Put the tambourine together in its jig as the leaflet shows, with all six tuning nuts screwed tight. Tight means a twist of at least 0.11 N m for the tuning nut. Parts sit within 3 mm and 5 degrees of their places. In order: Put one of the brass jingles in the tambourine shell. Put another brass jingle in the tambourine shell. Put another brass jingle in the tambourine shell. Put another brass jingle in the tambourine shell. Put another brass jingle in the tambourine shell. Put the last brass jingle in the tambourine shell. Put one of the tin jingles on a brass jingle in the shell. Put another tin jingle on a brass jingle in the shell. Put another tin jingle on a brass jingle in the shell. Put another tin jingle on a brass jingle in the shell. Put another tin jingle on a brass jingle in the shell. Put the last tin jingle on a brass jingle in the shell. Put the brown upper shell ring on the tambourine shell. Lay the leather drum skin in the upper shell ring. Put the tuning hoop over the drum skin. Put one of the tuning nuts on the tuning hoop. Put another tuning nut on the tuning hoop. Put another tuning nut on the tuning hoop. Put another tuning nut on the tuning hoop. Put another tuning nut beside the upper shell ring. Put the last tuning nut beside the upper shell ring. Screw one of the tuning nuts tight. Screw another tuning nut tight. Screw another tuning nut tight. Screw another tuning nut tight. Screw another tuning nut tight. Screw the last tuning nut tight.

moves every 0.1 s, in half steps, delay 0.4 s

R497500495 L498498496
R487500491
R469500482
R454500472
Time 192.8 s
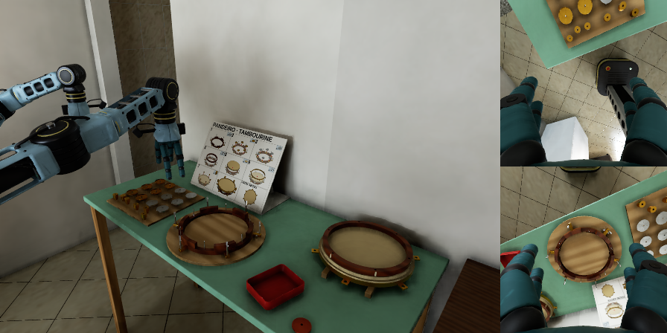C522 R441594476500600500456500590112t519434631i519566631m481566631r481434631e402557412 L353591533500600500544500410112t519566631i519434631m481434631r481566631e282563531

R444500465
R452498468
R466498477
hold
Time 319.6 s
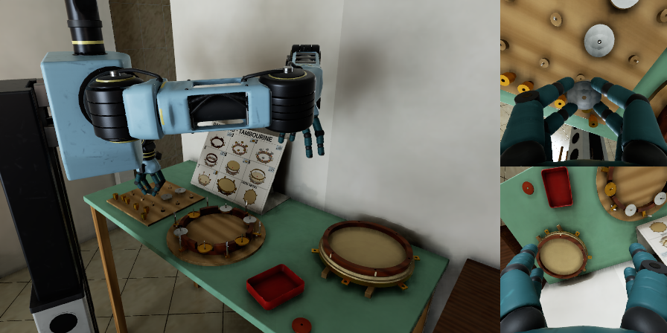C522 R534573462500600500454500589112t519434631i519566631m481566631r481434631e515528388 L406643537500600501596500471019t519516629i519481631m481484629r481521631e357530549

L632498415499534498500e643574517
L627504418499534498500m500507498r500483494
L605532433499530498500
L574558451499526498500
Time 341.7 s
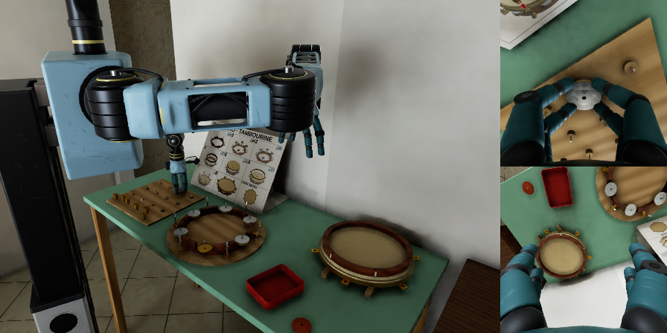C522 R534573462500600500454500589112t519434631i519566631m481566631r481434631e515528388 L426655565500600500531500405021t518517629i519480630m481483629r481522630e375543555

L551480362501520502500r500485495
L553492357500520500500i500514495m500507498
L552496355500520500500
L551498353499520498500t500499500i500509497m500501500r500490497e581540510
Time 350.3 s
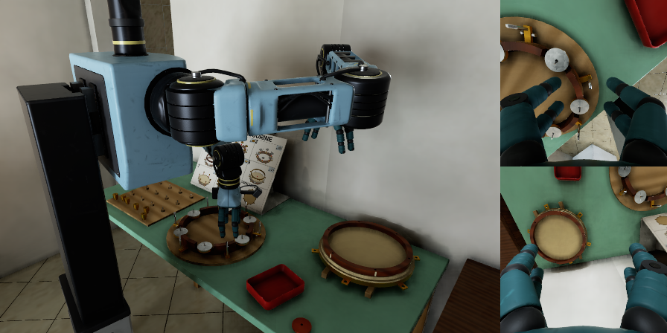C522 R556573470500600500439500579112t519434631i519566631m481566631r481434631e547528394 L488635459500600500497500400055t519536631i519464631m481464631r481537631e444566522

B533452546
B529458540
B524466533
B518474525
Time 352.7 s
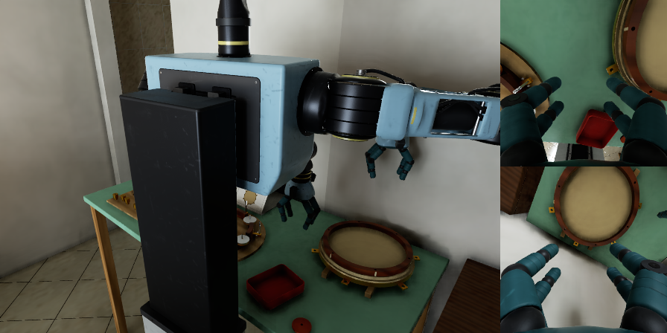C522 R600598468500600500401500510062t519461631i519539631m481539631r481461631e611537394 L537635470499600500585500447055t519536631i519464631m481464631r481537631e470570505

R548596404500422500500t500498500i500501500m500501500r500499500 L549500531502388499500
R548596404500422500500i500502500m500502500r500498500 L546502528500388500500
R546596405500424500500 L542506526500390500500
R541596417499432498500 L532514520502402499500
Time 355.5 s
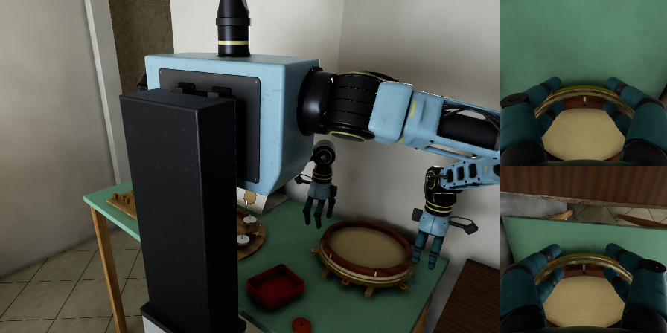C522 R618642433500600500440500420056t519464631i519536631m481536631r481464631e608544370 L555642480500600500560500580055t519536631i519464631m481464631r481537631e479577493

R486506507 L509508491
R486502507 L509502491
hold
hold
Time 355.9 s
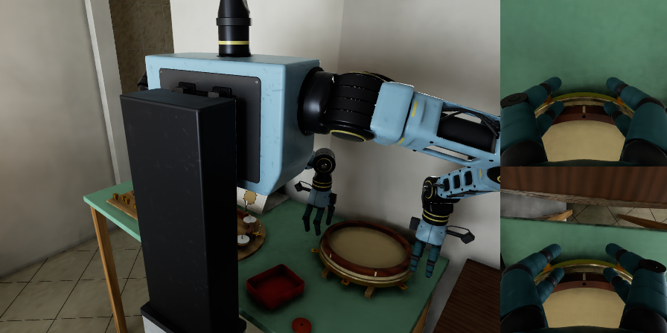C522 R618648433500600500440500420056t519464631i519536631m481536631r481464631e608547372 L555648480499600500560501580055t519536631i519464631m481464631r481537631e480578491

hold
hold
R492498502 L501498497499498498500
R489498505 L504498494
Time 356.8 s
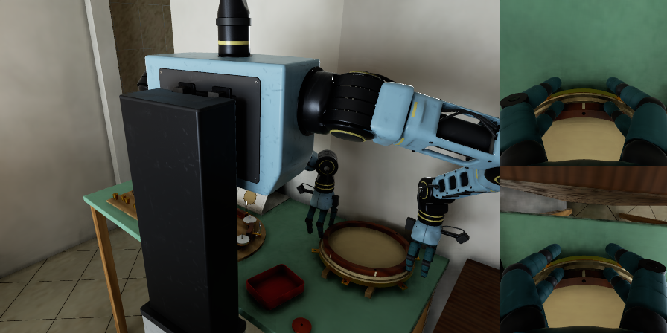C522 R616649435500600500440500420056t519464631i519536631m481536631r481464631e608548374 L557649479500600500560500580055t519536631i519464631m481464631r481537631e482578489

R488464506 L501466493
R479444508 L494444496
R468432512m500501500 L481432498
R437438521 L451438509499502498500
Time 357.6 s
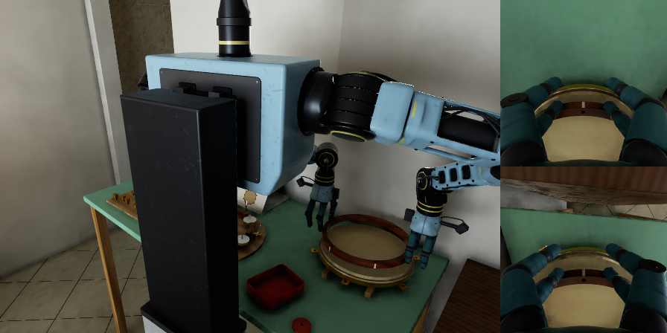C522 R614641435501600500440500420056t519464631i519536631m481536631r481464631e608546371 L556641479499600500560500580055t519536631i519464631m481463632r481537632e481577491

R361494539501502502500e502524562 L378496534
R361496539 L378496534498504501500m500503499
R361496539501502502500 L378498533m500503500
R361496539 L378498533
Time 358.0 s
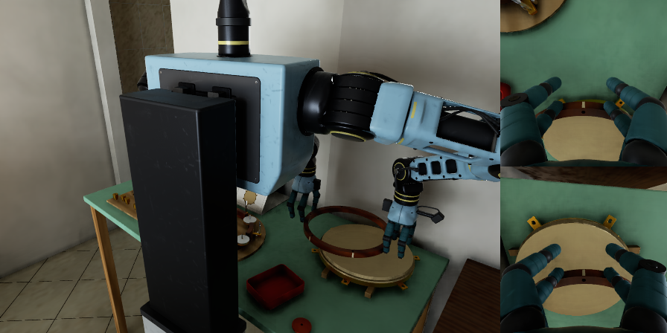C522 R598637440501600500439500421056t519464631i519536631m481536631r481464631e609546373 L540637485500600501560499580055t519536631i519464631m481463631r481537632e468578499

R361496539502502504500 L378498533497504499500m500504500
R361496539502502504500 L378498534r500497500
R361498539 L378498534m500504500
R361498539503502501500m500499500e461544600 L378498534500504500500
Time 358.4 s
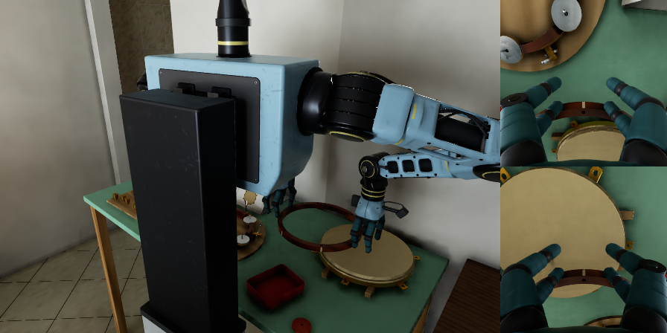C522 R579637445501600499438500422056t519464631i519536631m481536631r481464631e609550382 L522637491500600501562499579055t519536631i519464631m481463631r481537631e449577505

R361496539503502501500e453544602 L379498532m500504500
R361496539e444544602 L379498532r500496500
R362496538501502502500e436544600 L379498532497504499500m500505500
R362496538502502504500m500498500e425542596 L380498534
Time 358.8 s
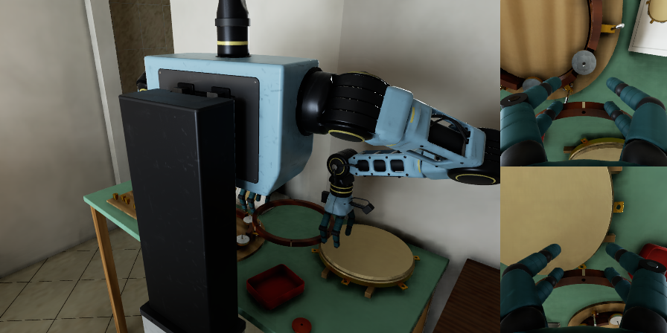C522 R559637451501600499437500422056t519464631i519536631m481537631r481463631e606556394 L502637497500600500563500578055t519536631i519464631m481463631r481537631e430571507

R362496536r500502500e419540592 L380496534497504499500r500495500
R362496536504502503500 L380496534
R362496536 L381496531500504500500
R362496538503502501500m500497500r500503500 L381496531
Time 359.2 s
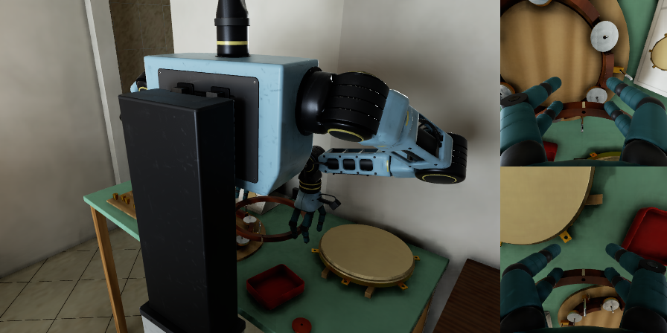C522 R539637456501600499436500423056t519464631i519536631m481537631r481463631e598563409 L483637503500600501564500577055t519536631i519464631m481463631r481537631e413560506

R366498536503502501500 L384498532m500506500r500494500
R374508534 L394510529499504498500
R389520529504502503500r500504500 L407522525
R420534520 L437538514
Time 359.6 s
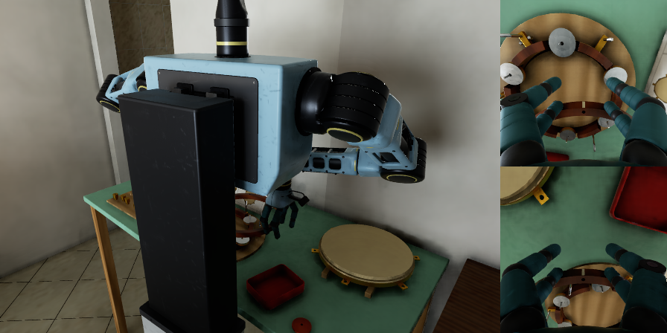C522 R520637462501600499435500424056t519464631i519536631m481537631r481462631e586569422 L464637510500600500565500576055t519536631i519464631m481463631r481537631e400546502

R451542514m500496499r500505499 L467544505
R476534505 L489536496500502500500r500494499
R488520504502500504500 L501522493m500507499
Rm500495500r500506499 Lr500493499
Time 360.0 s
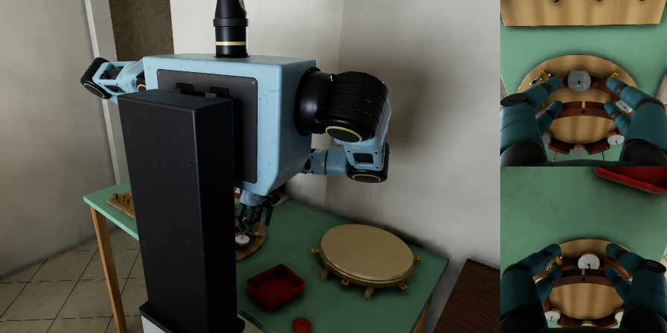C522 R502639467502600499434500425056t519464631i519536631m481537631r481462631e570573432 L447639515500600500566500575055t519536631i519464631m481463631r481537631e393534497

hold
Rm500494500r500506500 Lm500507499
hold
Lm500508499
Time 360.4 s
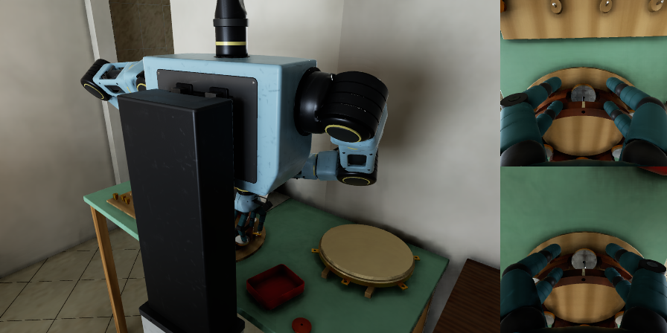C522 R498644468501600499433500426056t519464631i519536631m481538631r481463631e564576433 L444644516500600500567500574055t519536631i519464631m481463631r481537631e393535497

R496500500m500493500 L511500490
R496502497503500501500r500507500 L512502487
R496506496 L512506487r500492499
R495508498 L510510488
R496510500 L509514491
R495512503m500493499r500508499 L509516491
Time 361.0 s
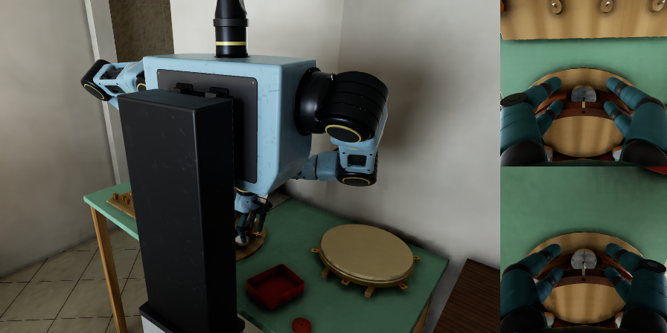C522 R498645468501600499433500426056t519464631i519536631m481537631r481463631e564576433 L444645516499600501567500574055t519536631i519464631m481463631r481537631e393535497

R495512503 L509516491
R495514503501500502500 L509514491m500509499
R494514501m500492499r500509499 L509514491
R494512501 L508512489r500492499
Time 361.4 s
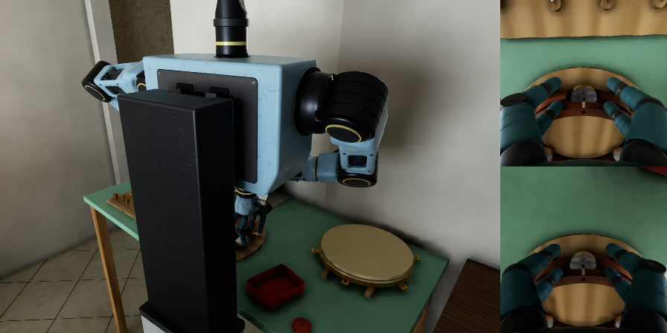C522 R498646467501600499433500426056t519464631i519536631m481537631r481462631e564576432 L444646516499600501567500574055t519536631i519464631m481463631r481537631e394537497

L508508489
R501498497500500500500 L501498497500500500500
Rr500510499
Lr500491499
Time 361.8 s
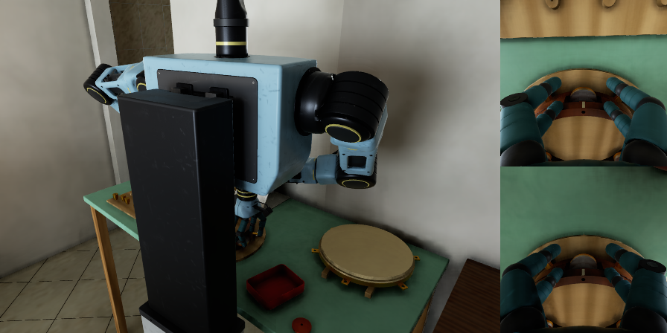C522 R498649467501600499433500426056t519464631i519536631m481537631r481463631e564577432 L444649516499600501567500574055t519536631i519464631m481463631r481537631e394538498

Lr500492500
Lr500495500
Rr500504499 Lm500504500
Rm500497500r500503499 Lm500503500r500498500
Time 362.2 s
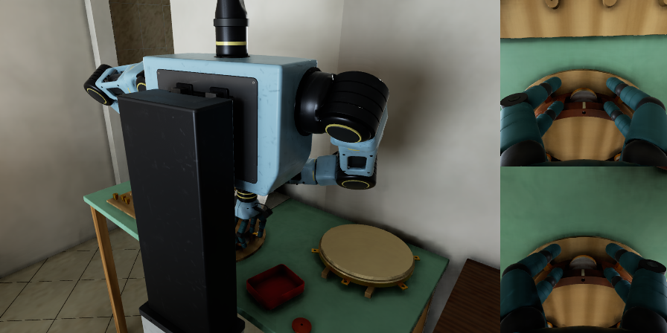C522 R498649467501600499433500426056t519464631i519536631m481536631r481464631e564577431 L444649516499600500567500574055t519536631i519464631m481465631r481535631e395539498

R502498495m500498500r500502499 L499498498m500502500r500499500
R507498492m500499500r500501500 L495498503m500501500r500500501
R512498487m500500501r500499500 L490496507m500500501r500501500
R514494484m500501500 L488492511m500499500r500502500
R515466486m500503500r500496501 L488466508m500496500r500504500
R514432488m500504500r500496501 L497436504m500496500
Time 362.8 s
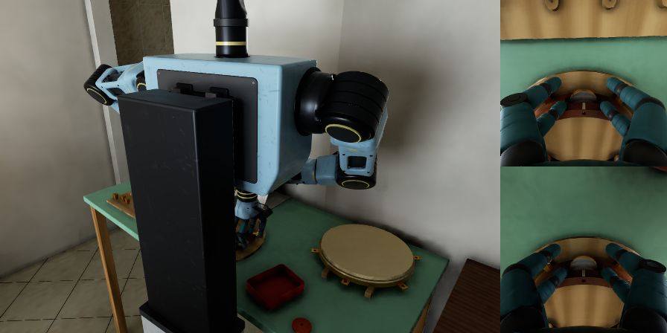C522 R499649467501600499433500426056t519464631i519536631m481532631r481468630e564577431 L444649516499600501567500574055t519536631i519464631m481468631r481532631e395539498

R541418484 L527420491r500503500
R575424476 L564424476m500498500
R613450467500498500500 L601446465500498500500
R637472460r500499500 L626470457
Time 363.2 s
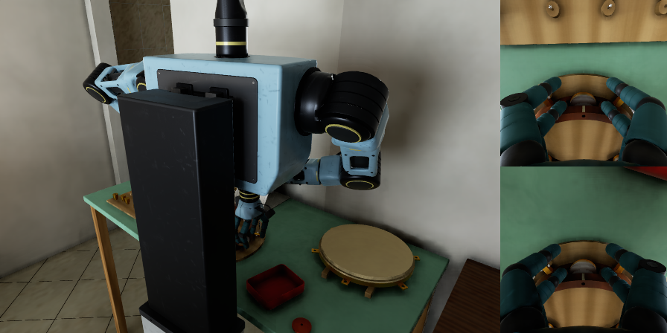C522 R500648465501600499433500426056t519464631i519536631m481533631r481468630e566577430 L442648518499600500567500574055t519536631i519464631m481468631r481533631e394537497

R647488459499496498500 L638486453
R651494457 L640494454500498500500
R650498456499496498500 L639496452500496500500
R652498455 L639496452
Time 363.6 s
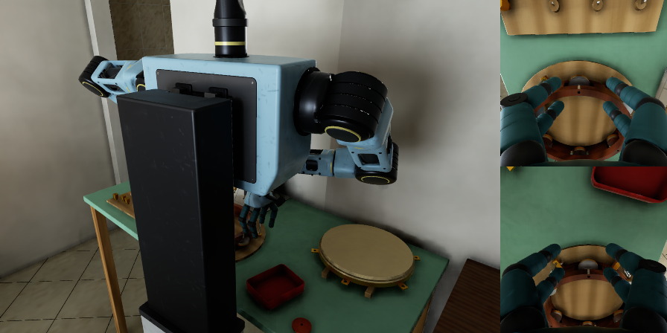C522 R509637462501600500433500426056t519464631i519536631m481536631r481465631e577573428 L449637516500600501567500575055t519536631i519464631m481464631r481536631e393533497

R651500453498496501500 L641496451502496499500
R652500455 L641498451502496499500e614598525
R652500455499496498500e552440391 L641498451
R652498455e542438392 L641498451500496500500
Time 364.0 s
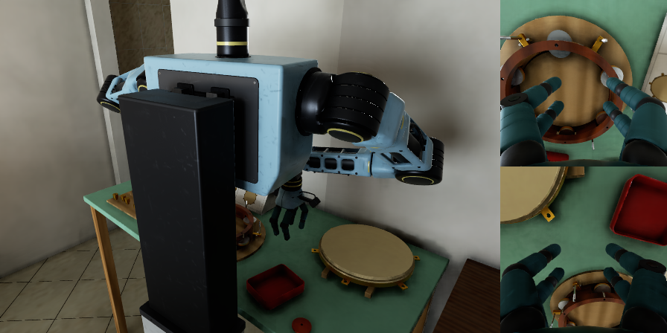C522 R532635456501600500434500425056t519464631i519536631m481536631r481464631e594567414 L470636509499600500566500575055t519536631i519464631m481464631r481536631e401549502

R650498456499496498500e531440397 L641498451
R650498456 L641496451
R650498456 L638496450502498499500
R650498456500498500500 L639496452502496499500
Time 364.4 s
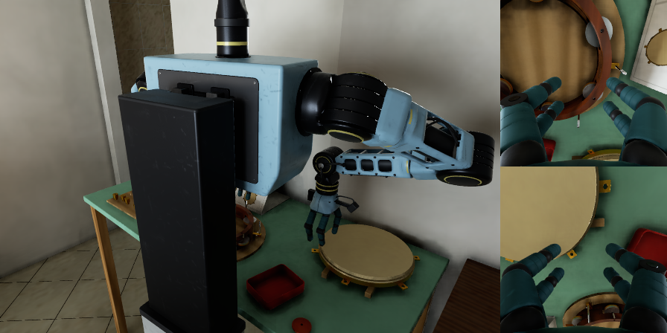C522 R555636450500600499436500424056t519464631i519536631m481536631r481464631e605558397 L491636502499600500564500577055t519536631i519464631m481464631r481536631e417565506

R648498456501496497500 L639498452
R648498456 L639498452501496497500
R648498456501496497500 L638498453501496497500
R647500457 L636498454
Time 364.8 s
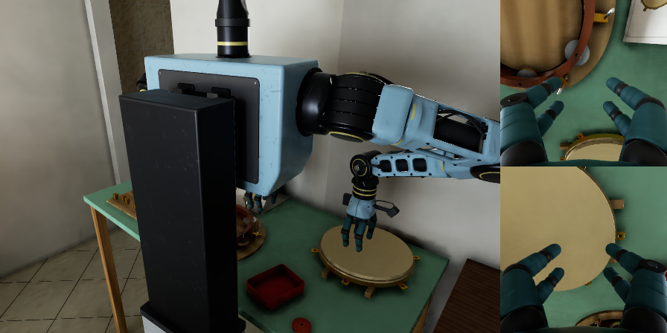C522 R578635443500600499437499422056t519464631i519536631m481536631r481464631e609550381 L513635495499600500563501578055t519536631i519464631m481464631r481536631e439575507

R629516462 L618516458
R604538470499498498500 L593538467501498497500
R568540479 L559542479
hold
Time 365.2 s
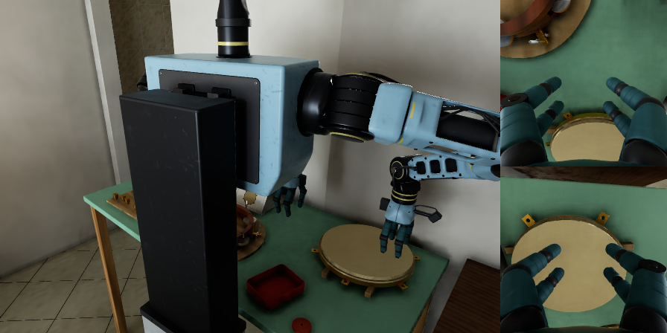C522 R601635437500600499438500421056t519464631i519536631m481536631r481464631e608544370 L535636488498600500561501579055t519536631i519464631m481464631r481536631e461578502

hold
R499502498
hold
hold
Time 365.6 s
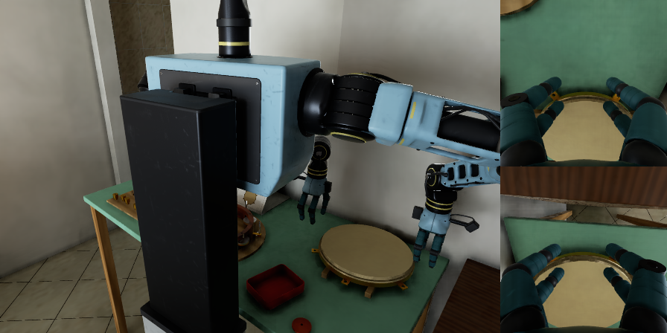C522 R619640431500600499439499421056t519464631i519536631m481536631r481464631e608544368 L552639482498600500560501580055t519536631i519464631m481464631r481536631e477578495

hold
hold
R501524506500494500500 L491524491500494500500
R503546514501488502500e504516534 L486548485499488498500
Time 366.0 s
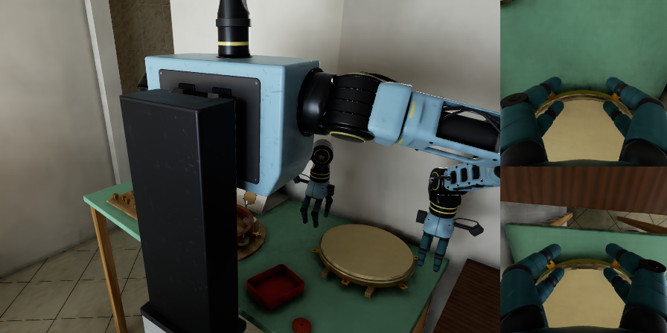C522 R621641431501600499439500420056t519464631i519536631m481536631r481464631e608545368 L553641482499600501560500580055t519536631i519464631m481464631r481536631e478578494

R502564513501488502500 L485566483
R502564508 L490566489
R497550504 L495552494
R495534503 L500534496
